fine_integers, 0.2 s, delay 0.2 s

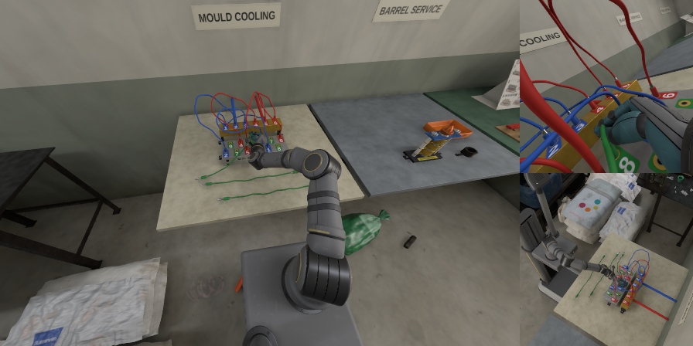R 726 85 102, 84 50 -21, 52 -86 1, 0, tips 14 40 104, 21 39 104, 5 46 106. Base. Head -9 52. Camera 10 145 676, 62 -9 -78, -15 -99 0
72605,8456,10184,-21338,-6046,-17314,0,1369,3955,10354,2067,3851,10430,540,4607,10605,0,0,0,-1489,8991

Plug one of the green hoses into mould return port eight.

72837,8458,9885,-21300,-6036,-17369,19,1894,7374,8018,1273,2135,9403,334,2480,9276,-8,-2,0,-1493,8988
